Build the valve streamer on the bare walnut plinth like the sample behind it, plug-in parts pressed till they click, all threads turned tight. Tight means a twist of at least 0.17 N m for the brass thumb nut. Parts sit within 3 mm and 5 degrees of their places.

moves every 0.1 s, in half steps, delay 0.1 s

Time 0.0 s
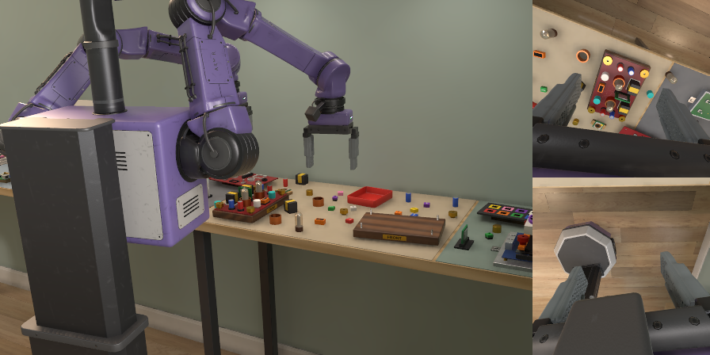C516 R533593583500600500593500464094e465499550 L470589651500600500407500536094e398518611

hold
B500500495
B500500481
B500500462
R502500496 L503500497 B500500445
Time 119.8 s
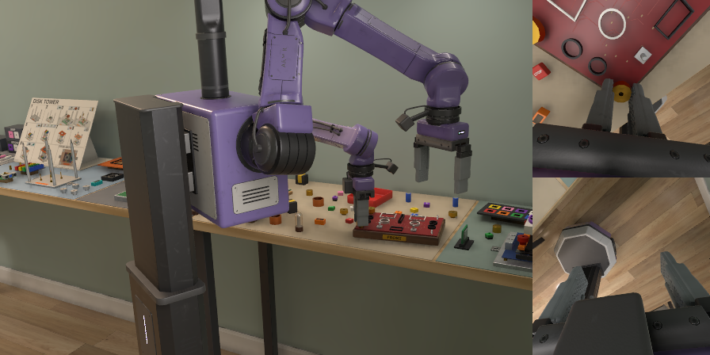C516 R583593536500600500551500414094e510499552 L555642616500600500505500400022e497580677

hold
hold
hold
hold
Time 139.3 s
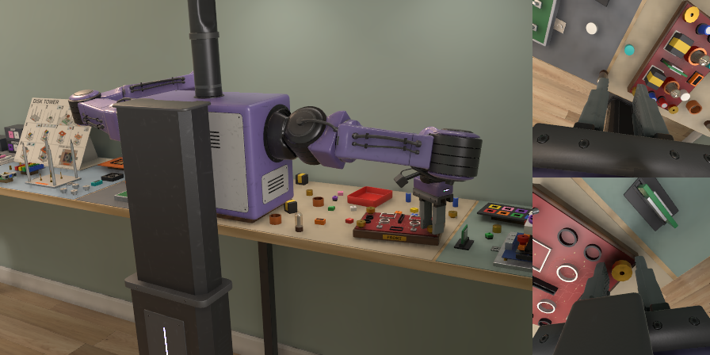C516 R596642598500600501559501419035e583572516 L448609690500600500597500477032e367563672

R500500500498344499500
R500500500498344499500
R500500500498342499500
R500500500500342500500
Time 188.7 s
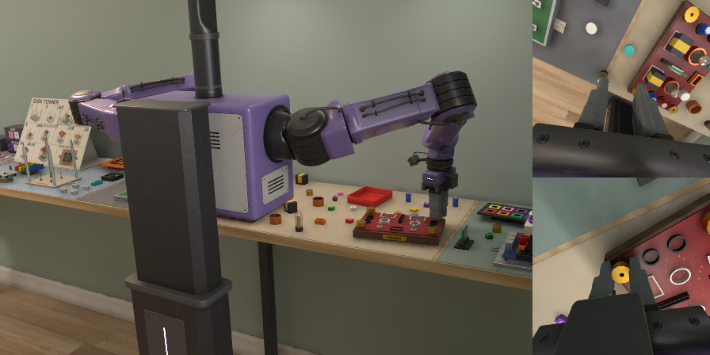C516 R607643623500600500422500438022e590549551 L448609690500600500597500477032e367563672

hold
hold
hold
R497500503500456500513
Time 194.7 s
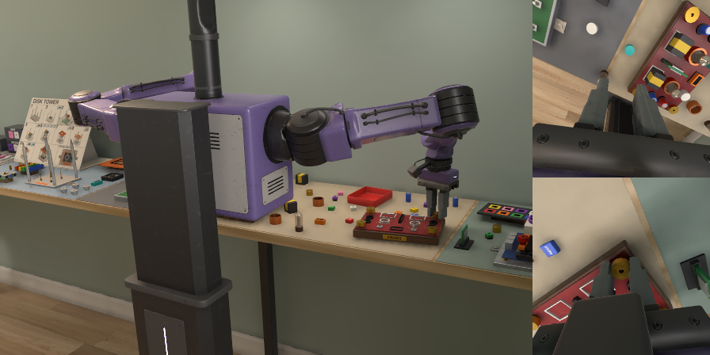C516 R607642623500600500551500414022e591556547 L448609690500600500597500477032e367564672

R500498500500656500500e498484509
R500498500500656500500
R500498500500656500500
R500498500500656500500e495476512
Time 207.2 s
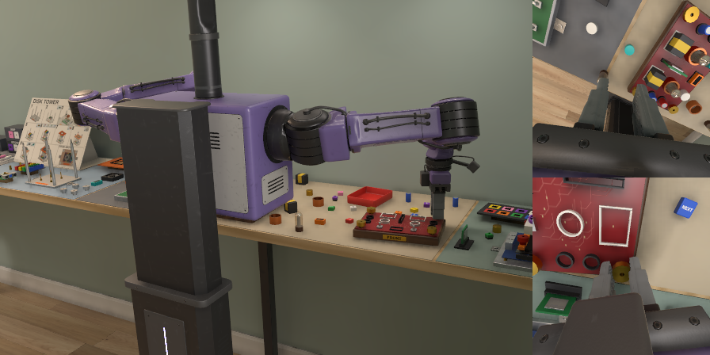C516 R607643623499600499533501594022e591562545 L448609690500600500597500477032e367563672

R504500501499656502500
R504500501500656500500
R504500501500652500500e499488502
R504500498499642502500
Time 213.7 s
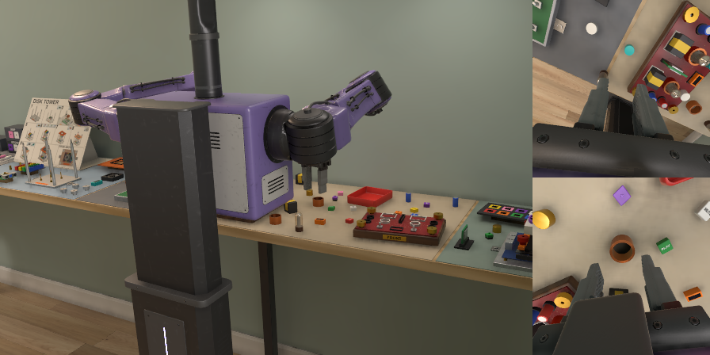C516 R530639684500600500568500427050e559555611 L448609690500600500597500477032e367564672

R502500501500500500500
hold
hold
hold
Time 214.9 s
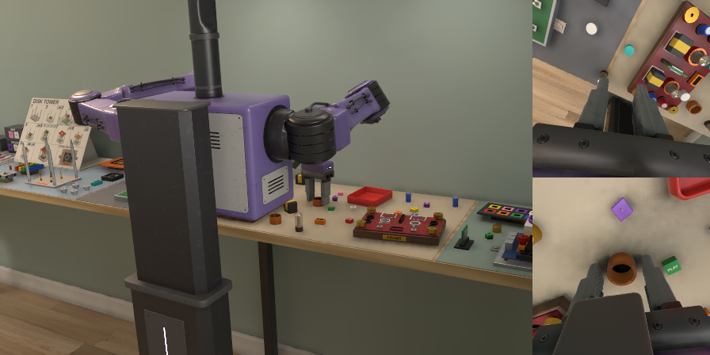C516 R532649685500600500569500428050e558561613 L448609690500600500597500477032e367563672

hold
R500500500498500499460
R500500500498500499460
R500500500500500500465
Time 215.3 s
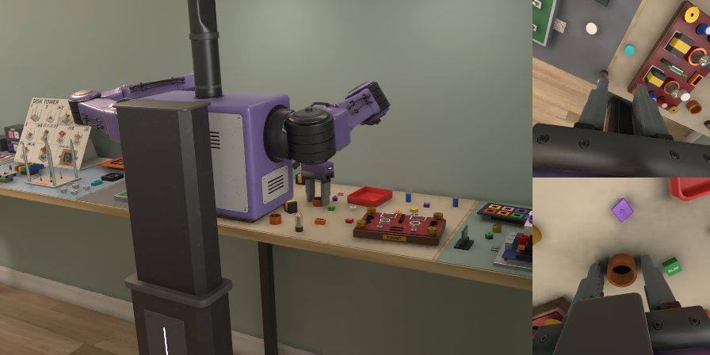C516 R532650685500600500569500428034e558561613 L448609690500600500597500477032e367563672

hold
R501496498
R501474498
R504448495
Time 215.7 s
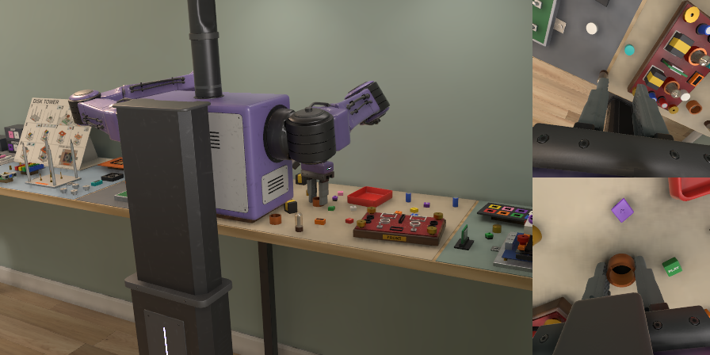C516 R532649685500600500569500428034e559561612 L448609690500600500597500477032e367563672

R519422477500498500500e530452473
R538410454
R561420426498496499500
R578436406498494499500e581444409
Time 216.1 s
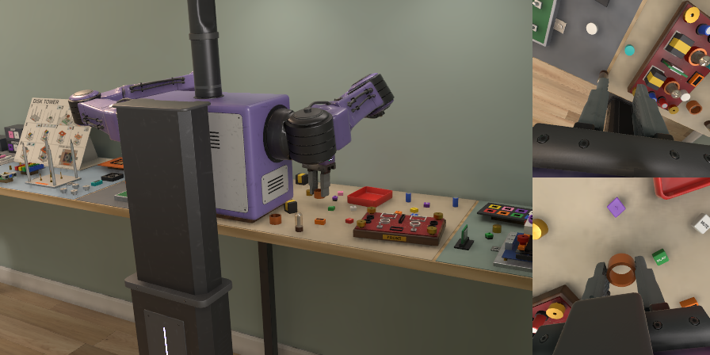C516 R535639682500600500570500428035e565553607 L448609690500600500597500477032e367563672

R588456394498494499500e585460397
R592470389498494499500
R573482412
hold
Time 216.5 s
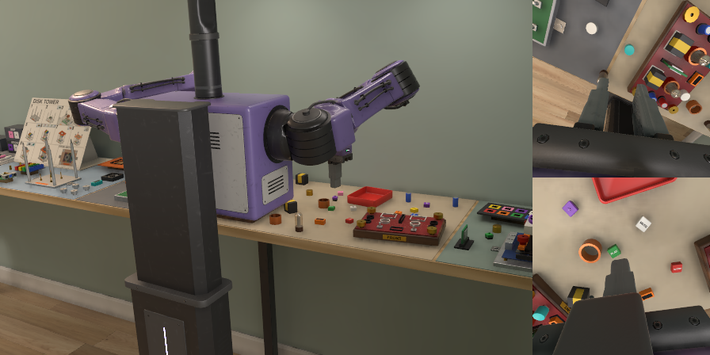C516 R548632667501600501572500430000e577547591 L448609690500600500597500477032e367564672

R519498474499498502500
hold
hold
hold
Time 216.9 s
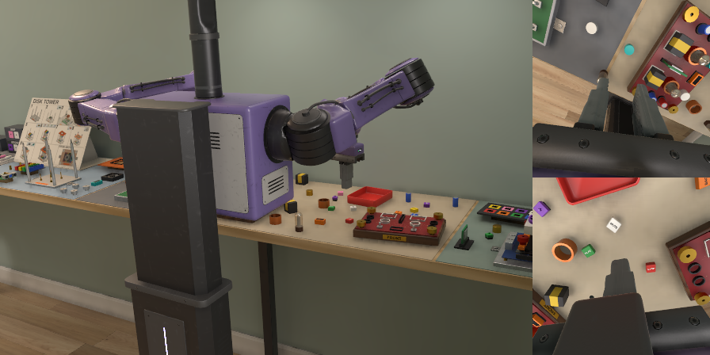C516 R551631662500600500573500431000e579546588 L448609690500600500597500477032e367564672

R499500502500496500540
R486508517500474500540
R469516534500446500538
R454524553500420500500e475542555
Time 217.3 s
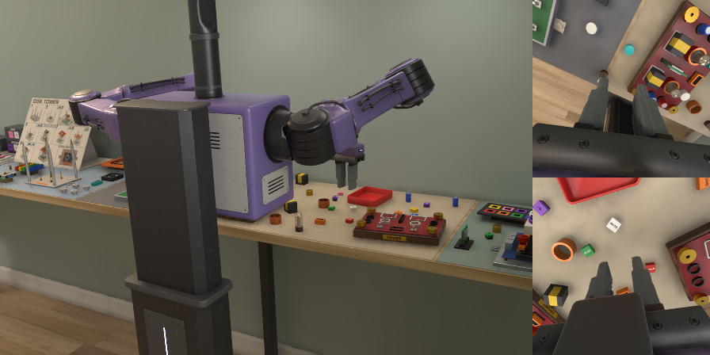C516 R551632663500600500576500435050e578547590 L448608690500600500597500477032e367564672

R445528563500404500500e468552564
R441530568500396500500e463556563
R441530568500394500500e456556565
R445528563500402500500e454550558
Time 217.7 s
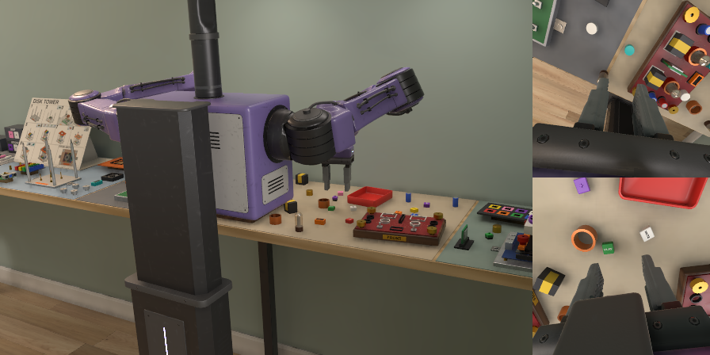C516 R543636672500600500598500478050e573555600 L448609690500600500597500477032e367564672

R451524556500414500500e458544548
R465518539502440501500e472532531
Re485522518
hold
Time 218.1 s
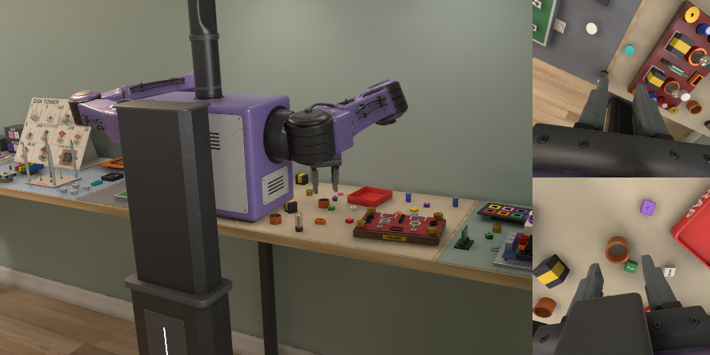C516 R536639680500600499598500521050e567561606 L448609690500600500597500477032e367564672

hold
hold
hold
R500522500
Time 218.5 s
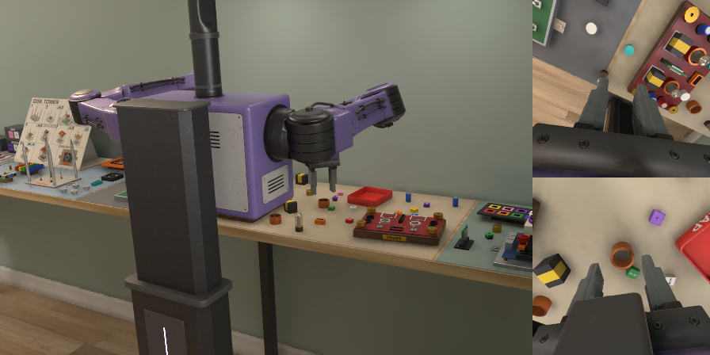C516 R536640680500600500597500524050e567562606 L448609690500600500597500477032e367563672

R501544498
R503560500
R503560500501500498500
R502542501
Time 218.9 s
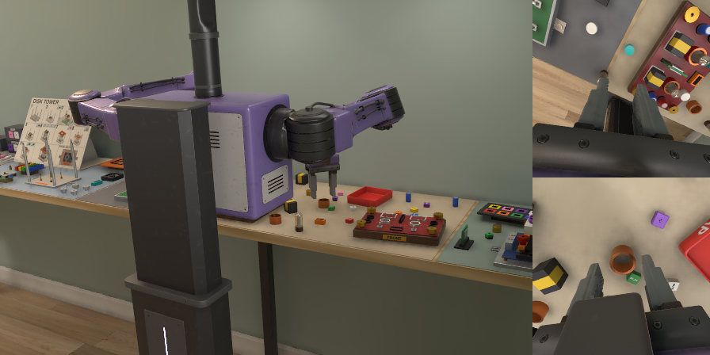C516 R536645680500600500597500524050e566565607 L448609690500600500597500477032e367563672

hold
hold
hold
hold
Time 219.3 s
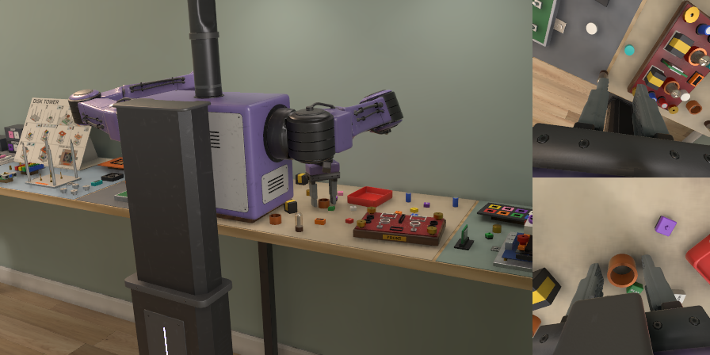C516 R536650680500600500597500524050e566566607 L448609690500600500597500477032e367563672

R500500500500500500460
R500500500500500500460
R500500500500500500460
R501500498500500500490
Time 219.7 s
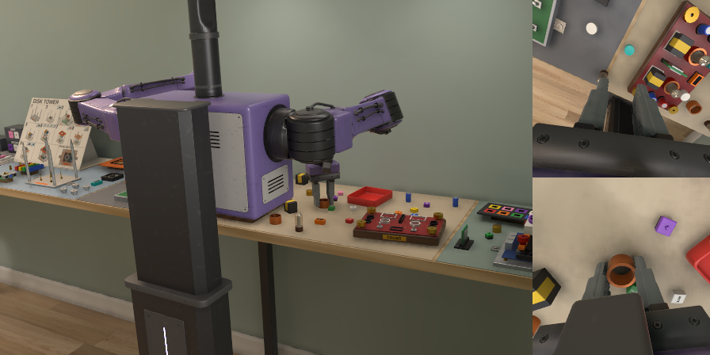C516 R536650680500600500597500524034e566566607 L448609690500600500597500477032e367563672

R501486498500500500490
R503458497500500500490e508482494
R513430485500504500500e522466479
R531410463500510500500
R555412434500520500500
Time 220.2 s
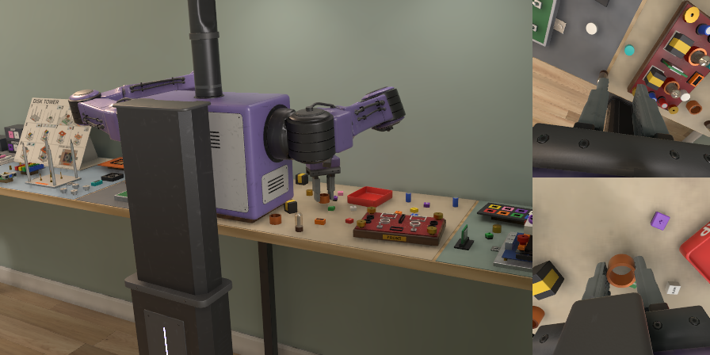C516 R537642679500600501597499523033e569562605 L448609690500600500597500477032e367563672

R575428409499526502500e573444405
R589448392497530500500e576454389
R597464383497534500500e574468379
R598474379497534500500e567476371
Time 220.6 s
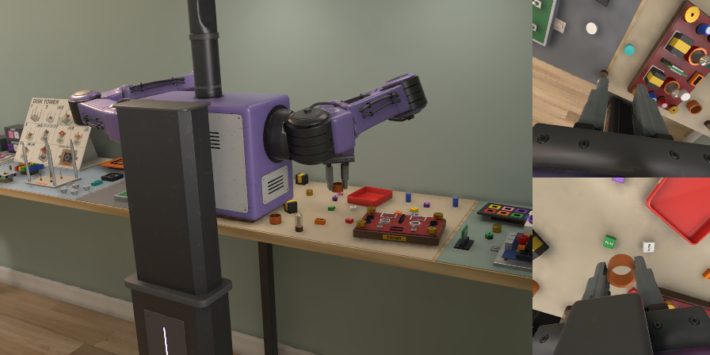C516 R549632665500600501600500509033e580554590 L448609690500600500597500477032e367564672

R599478377497536500500e560484365
R598480376499536502500e549492362
R599482377499536502500e540498357
R599482377500536500500e530506354
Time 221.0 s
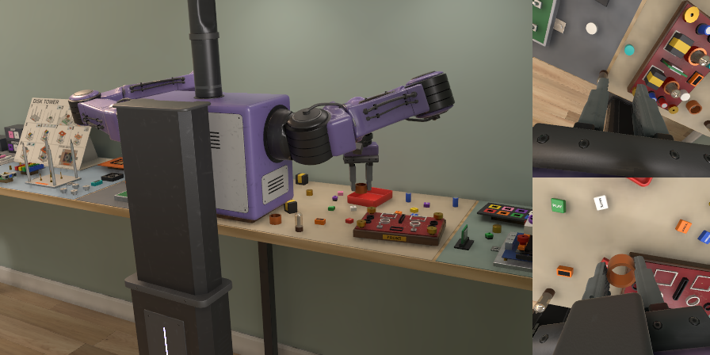C516 R564629647500600501600500490033e588552569 L448609690500600500597500477032e367564672

R599482377498534499500e520514353
R599486377498534499500e510522353
R599492377497534500500e501534358
R593514385497534500500
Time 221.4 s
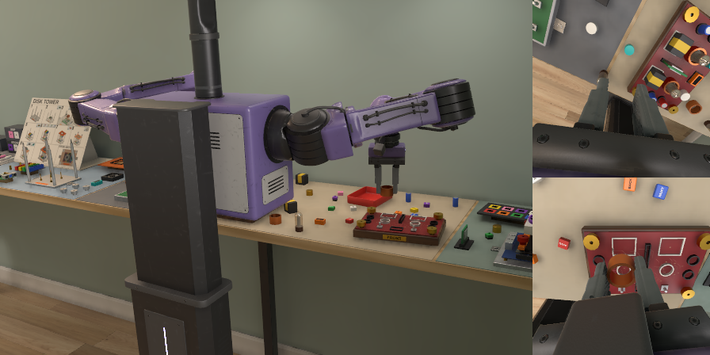C516 R579626629500600501596500473033e591555547 L448609690500600500597500477032e367564672

R581542399497530500500
R560566425497522500500
R538576454
R518564478
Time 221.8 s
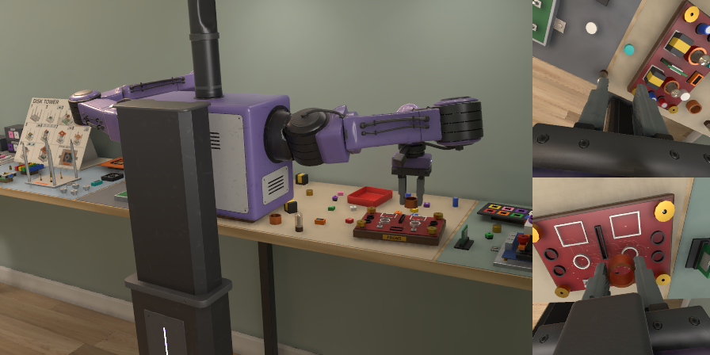C516 R589634616500600500592500461033e589561534 L448608690500600500597500477032e367564672

R506542492
hold
hold
hold
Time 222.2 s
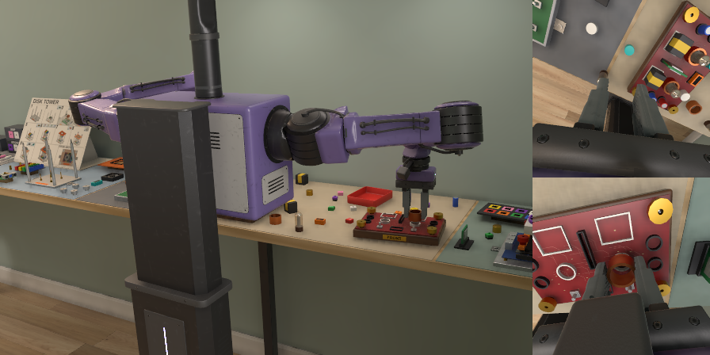C516 R590639615500600500592500460033e590562534 L448609690500600500597500477032e367564672

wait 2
R498504499
R498506496
R498510496
R500510497
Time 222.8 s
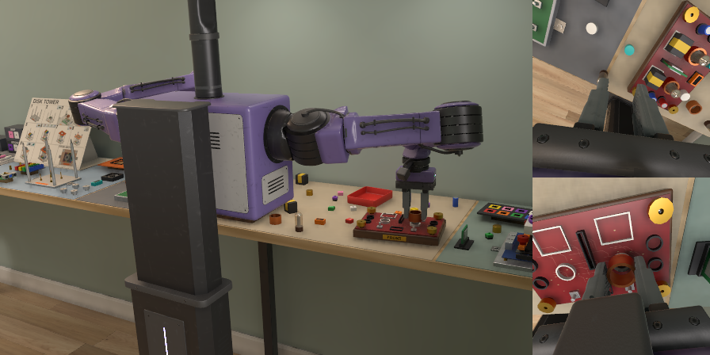C516 R590640615500600500592500460033e590562534 L448609690500600500597500477032e367564672

R500512500
R500512500
R500512500
R500512500
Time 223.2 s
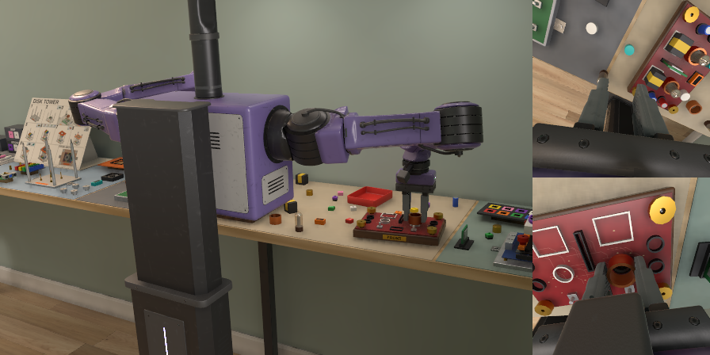C516 R590641614500600500592500460033e590562534 L448609690500600500597500477032e367564672

R500512500
R500514500
R500514500
R500520500
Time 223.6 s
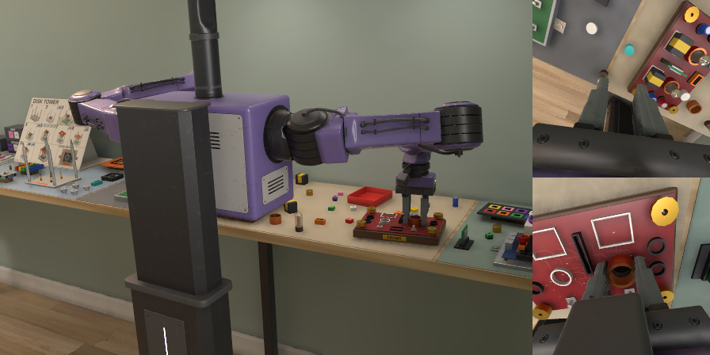C516 R590643614500600500592500460033e590562535 L448608690500600500597500477032e367564672

R502500501
R500500500
hold
hold
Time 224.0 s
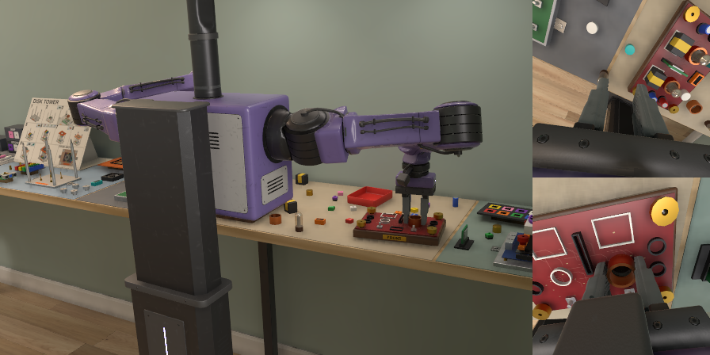C516 R590643614500600500592500460033e590562534 L448609690500600500597500477032e367564672

hold
hold
R500502500500500500510
R500502500500500500509
R500500500
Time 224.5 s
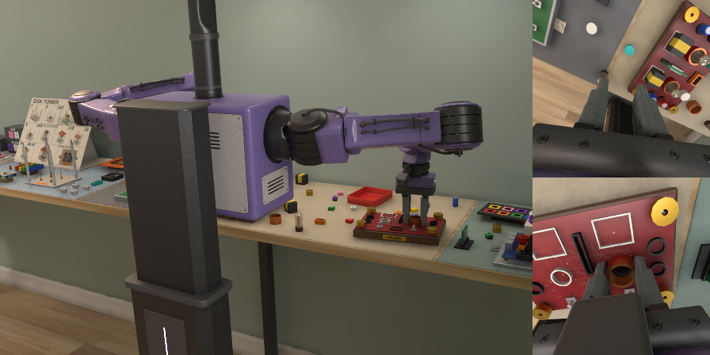C516 R590643614500600500592500460043e590562535 L448609690500600500597500477032e367564672

R500476500
R498446499
R488414505
R474394512500502500500
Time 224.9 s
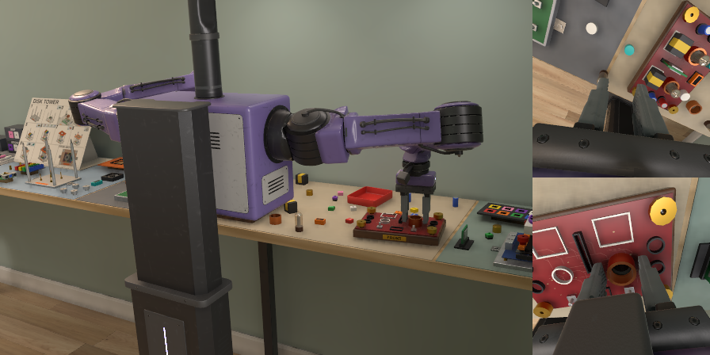C516 R590639614500600500592500460042e589562533 L448609690500600500597500477032e367564672

R442406530500504500500
R408434546500504500500
R379468558500504500500e509460577
R364492567500506500500
